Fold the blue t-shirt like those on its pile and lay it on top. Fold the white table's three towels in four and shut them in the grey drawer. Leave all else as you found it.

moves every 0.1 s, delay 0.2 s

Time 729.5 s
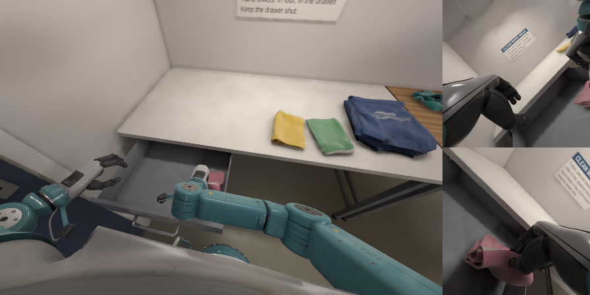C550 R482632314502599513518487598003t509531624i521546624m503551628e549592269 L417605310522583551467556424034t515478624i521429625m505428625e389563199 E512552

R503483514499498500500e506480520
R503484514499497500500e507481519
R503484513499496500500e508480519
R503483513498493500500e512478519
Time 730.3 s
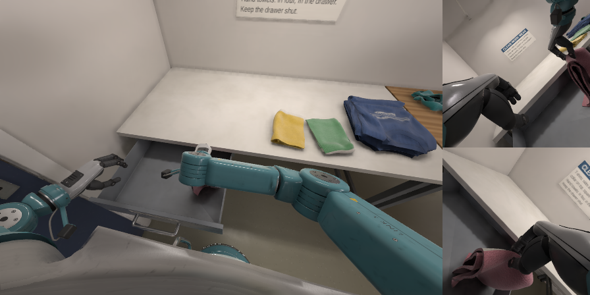C550 R485617327501600509505491599003t509531624i521546624m503551628e555576284 L417605310522583552467556424034t515478624i521429625m505428625e389563199 E512552

R504487511498488500500e515481510
R502491509498488501500e513488506
R502493507498488501500
R502496505499487500500
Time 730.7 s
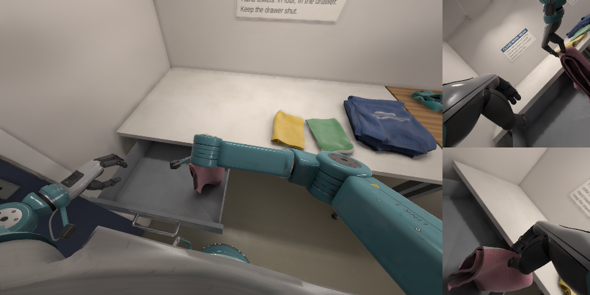C550 R486611332500600507487493599003t510531624i521546624m503551628e562568289 L417605310522583552467556424034t515478624i521429625m505428625e389563199 E512552

R502498504499487499500
R502499503499487500500
R502499502499488500500
R502499502499488500500
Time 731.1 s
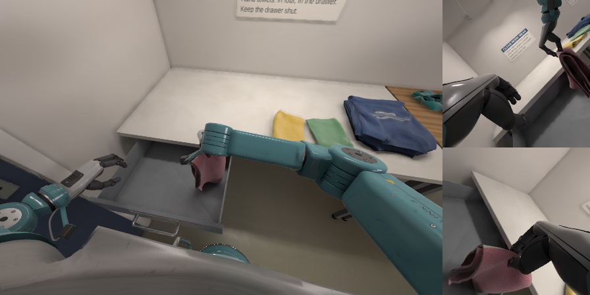C550 R487609334499600504469496595003t511531624i521547624m503551628e566565290 L417605310522583552467556424034t515478624i521429625m505428625e389563199 E512552

R502499502499487500500
R502499502499487500500
R503499502499488499500
R503500501499488499500
